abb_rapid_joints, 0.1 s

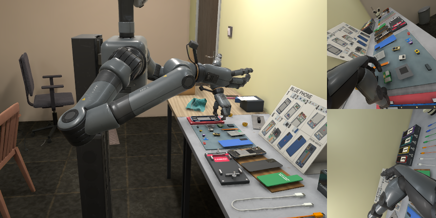R joints -36 50 43 143 -98 31 -72, 433 -251 432, 61 77 17, 76 -51 -42, 96, tips 17 -13 122, 29 106 123, 6 107 125, -18 107 121. L joints 14 57 -21 102 84 -65 -43, 524 280 46, -4 -1 -100, -45 89 1, 28, tips 17 -16 108, 27 -77 109, 6 -44 75, -13 -40 67. Torso joints 729. Base. Camera 160 -1278 610, 3 95 -31, 100 -3 1
T_ROB_R: MoveAbsJ [-36.1,49.8,43.0,142.9,-98.3,31.4,-71.7], vmax, fine, tool0;
T_ROB_R: g_MoveTo 96.0;
T_ROB_R: Set_thumb [16.8,-12.7,121.9];
T_ROB_R: Set_index [29.1,106.0,123.5];
T_ROB_R: Set_middle [5.6,107.0,124.6];
T_ROB_R: Set_ring [-18.0,106.8,121.1];
T_ROB_L: MoveAbsJ [13.9,57.4,-20.8,102.1,84.2,-65.1,-42.6], vmax, fine, tool0;
T_ROB_L: g_MoveTo 28.4;
T_ROB_L: Set_thumb [17.5,-15.8,108.0];
T_ROB_L: Set_index [26.8,-77.3,109.1];
T_ROB_L: Set_middle [5.6,-44.0,74.7];
T_ROB_L: Set_ring [-13.1,-40.3,66.9];
Set_torso [729.2];
Set_base [0.0,0.0,0.0];

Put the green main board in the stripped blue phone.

T_ROB_R: MoveAbsJ [-36.1,49.8,43.0,143.0,-98.3,31.4,-71.7], vmax, fine, tool0;
T_ROB_L: MoveAbsJ [16.9,54.8,-23.9,99.4,83.9,-66.6,-45.6], vmax, fine, tool0;
T_ROB_L: g_MoveTo 28.6;
T_ROB_L: Set_thumb [17.5,-15.5,107.9];
T_ROB_L: Set_index [27.1,-77.3,109.1];
T_ROB_L: Set_middle [5.6,-44.0,74.6];
T_ROB_L: Set_ring [-13.1,-40.4,67.5];
